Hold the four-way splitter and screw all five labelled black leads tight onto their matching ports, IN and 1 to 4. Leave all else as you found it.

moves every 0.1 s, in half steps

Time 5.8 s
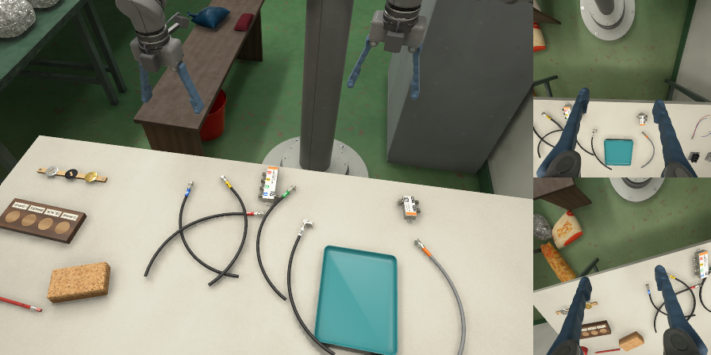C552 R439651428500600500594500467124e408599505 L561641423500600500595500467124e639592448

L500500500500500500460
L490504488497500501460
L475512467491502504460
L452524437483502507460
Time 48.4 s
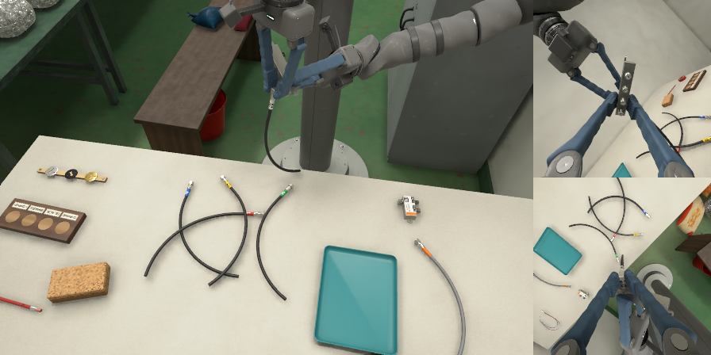C552 R501615392492600494435499576010e464575463 L506614398427475436449582526016e632603448

R501502498500500500497
hold
R498502499500500500497
hold
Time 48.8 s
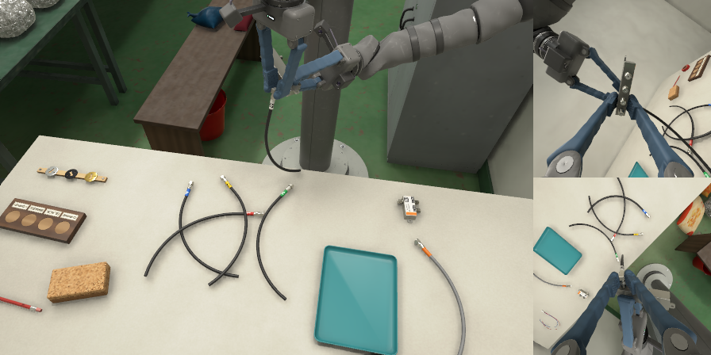C552 R501615392492600494435499576010e464575463 L506614398427475436454587518016e631602447

R500500500500500500497
hold
hold
hold
R501502498500500500510
R501502498500500500508
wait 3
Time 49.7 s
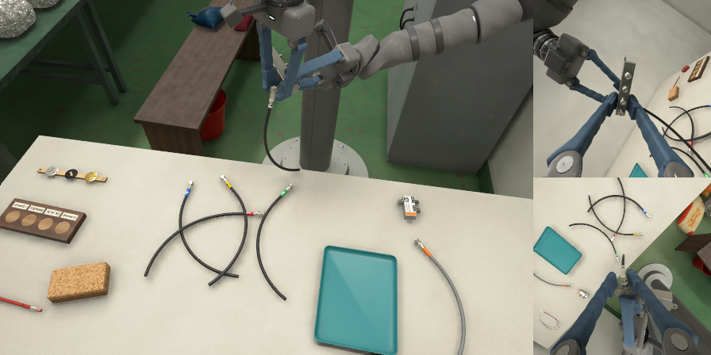C552 R501615392492600494435499576018e464575463 L505614399427475437454587518016e631602447

hold
hold
hold
L500500500508504506500
R498500499 L501496498538514531500
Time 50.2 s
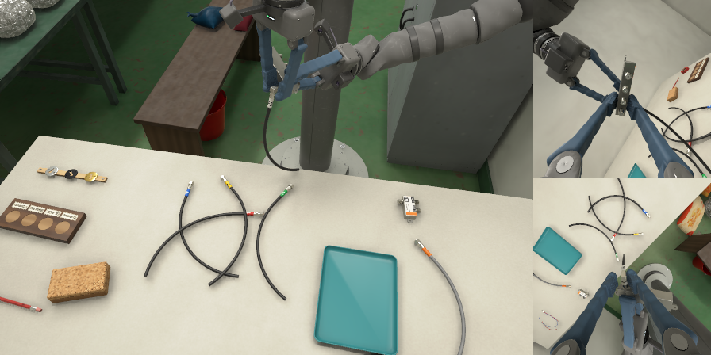C552 R501615392492600494435499576018e464575463 L505614399427475437453586520016e631602447

R496500498497502501500 L504494497569524558500
L506492497596534581500e523556525
L509492496608538592500e523566530
R500502500500500500500 L511494492612540596500e521570533
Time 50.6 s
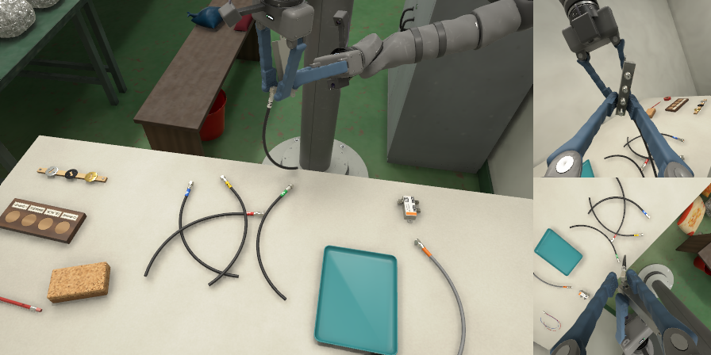C552 R501615391492599493436500576018e463575463 L506613398426476437434543562016e634609450

L509496491613540599500e517574536
L510498489613538599500
L510502489616538598500
R500500500 L508504488616538598500
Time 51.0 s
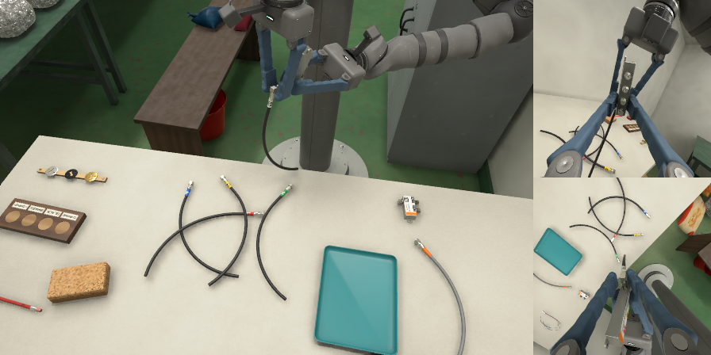C552 R501615392492599493435500576018e463575463 L507613396426475438446466577016e637620455

L507508490616540598500
L506508489616540598500
L505510491616540598500e480592557
L503512495614538597500e471592561
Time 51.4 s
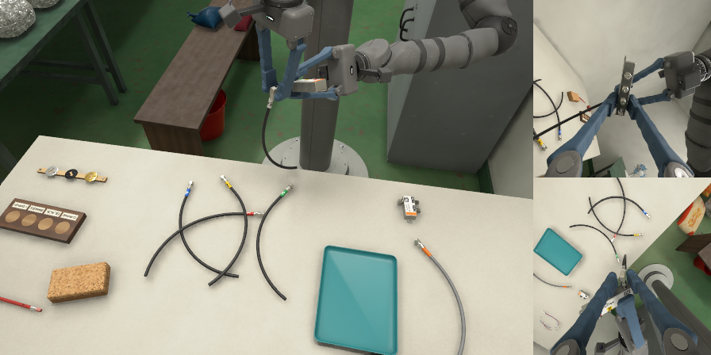C552 R501615392492599493435500576018e463575463 L508614395425475438494410544016e635634463

L500514496614538597500e462592566
L498514499614538597500e453590568
L497512501616538598500e450584566
L496512503616538598500e450572562
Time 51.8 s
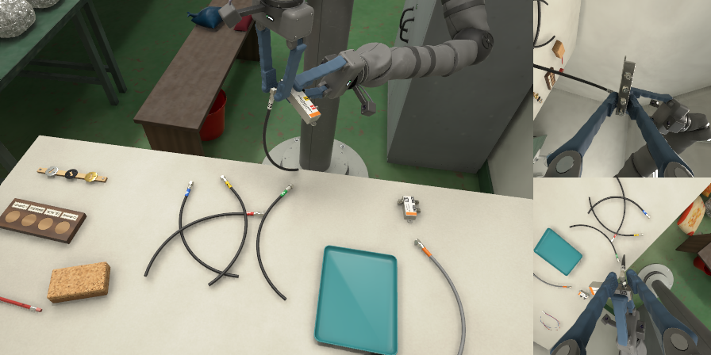C552 R501615391492599493435500576018e463575463 L508616395425475438544412482016e629647473

L494510503615538600500e451562556
L493508505613538599500e452552549
L492504507613538599500e456544545
L491502509614538597500e459536540
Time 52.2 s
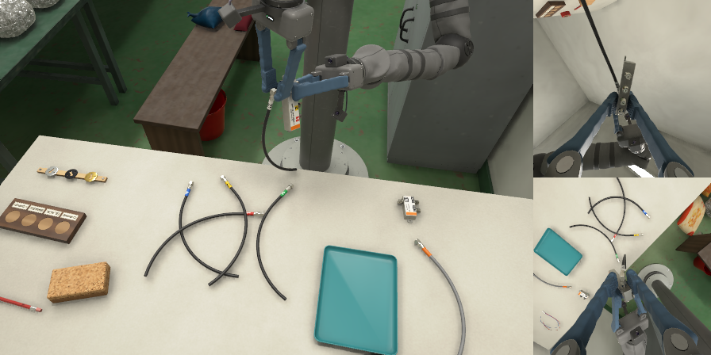C552 R501615392492599494435500576018e463575463 L507618395426474438568470433016e622656480

L492500512614540597500
L492498512614540597500
L492496512606536591500
L494496508576526566500
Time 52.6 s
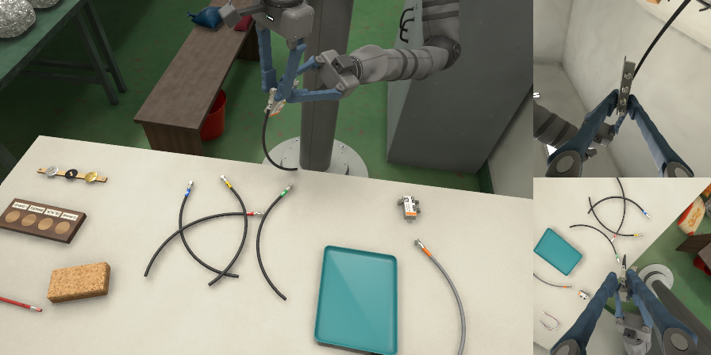C552 R501615392492599494435500576018e463575463 L505618397426474437548545425016e617660486

L497496505545516539500
L499498502
hold
hold
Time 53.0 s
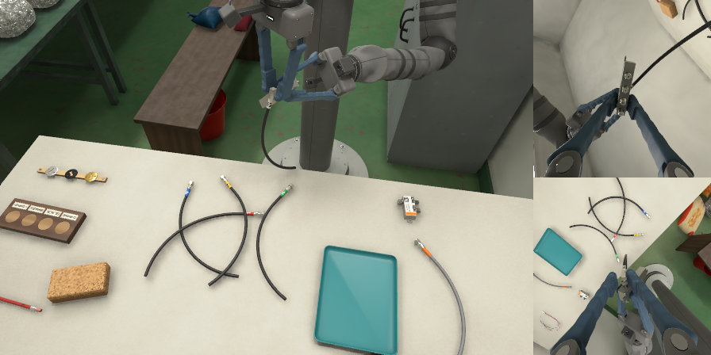C552 R501615392492599494435500576018e463575463 L505617398426474437539560430016e615661487

hold
R500500500500500500489
hold
hold
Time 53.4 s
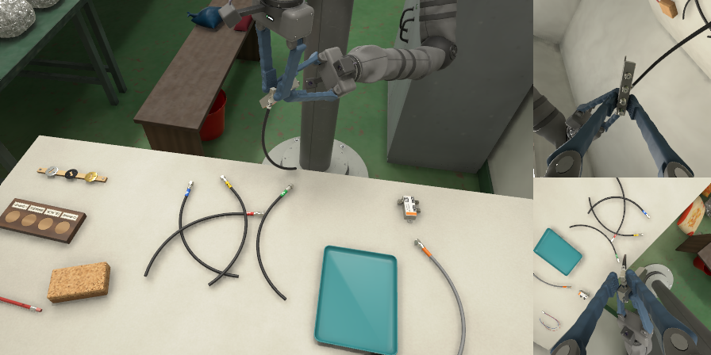C552 R501615392492599494435500576011e463575463 L505617397427474437539560430016e615661487

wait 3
R503498499500500500497
R503498499500500500497
R503498499500500500497 L498500504492498494500
R503500499498500499497 L500502500462488469500
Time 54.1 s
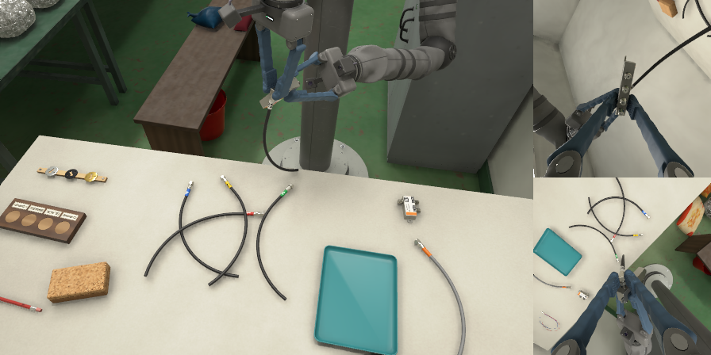C552 R501615392492599494435499576010e463575463 L505617397427474437540559430016e615661487

L502504496431476442500
L503504495405468417500
L505502494393462406500
L506500492387460401500
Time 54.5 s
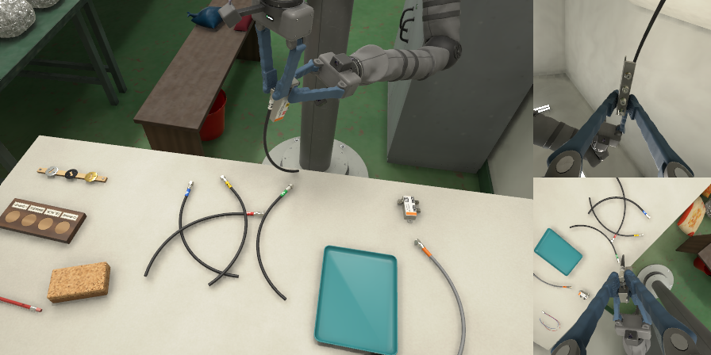C552 R501615392492599493435500576010e463576463 L506618396427474437563511423016e618659485

L506498492385460400500
L508496493383460399500e545458456
L508494493383460399500e548450451
L507490495382460401500e552440443
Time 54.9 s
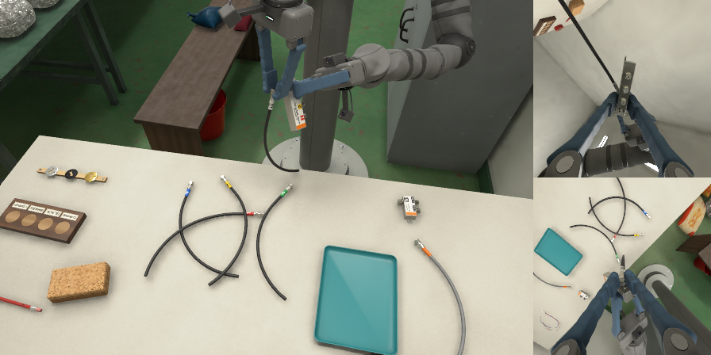C552 R501615392492599493435500576010e463576463 L507617395427474437562437453016e624654479

L506488497384462402500e552430439
L505486498384462402500
L504486502386462403500
L503486504386460403500
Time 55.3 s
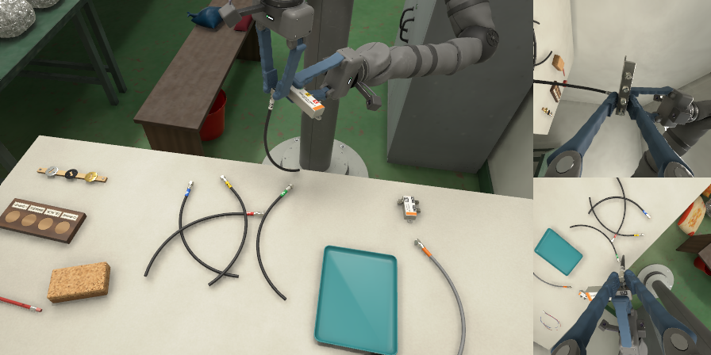C552 R501615392492599493435500576010e463575463 L508616395426475437522403514016e632643469

L500486504386460403500
L499486506384462402500
L498488508384462402500e518404444
L495490509384462402500e511406447
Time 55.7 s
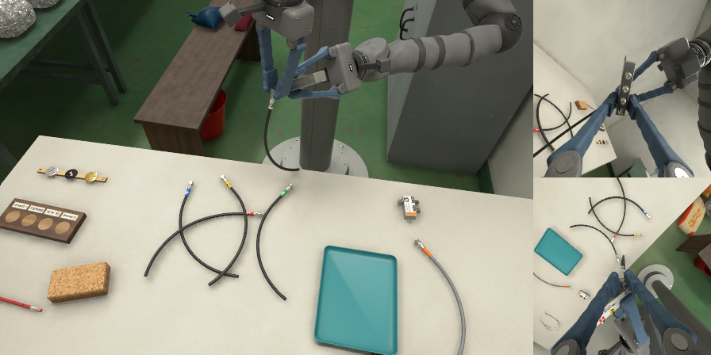C552 R501615392492599493435500576010e463575463 L508614395426475437468431565016e636629460

L494492511384462402500e502410452
L492494512384462402500e495416457
L492496512384462402500e491420461
R500502500500500500497 L490498511384462402500e485424463
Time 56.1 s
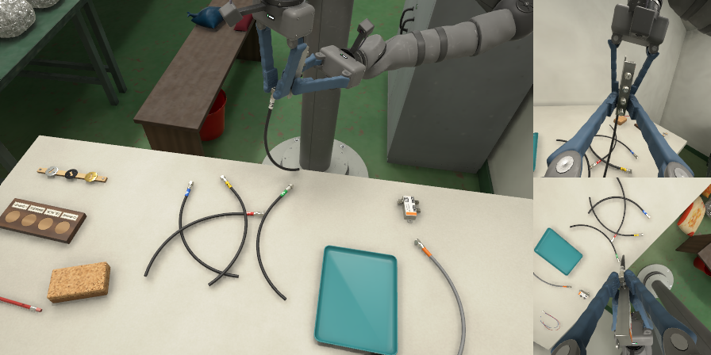C552 R501615392492599493435500576010e463575463 L507613397427475436434503575016e636616453

L490502511386462403500e480426465
L490504511386462403500e476426467
L491506509392466408500
L492504507422476433500
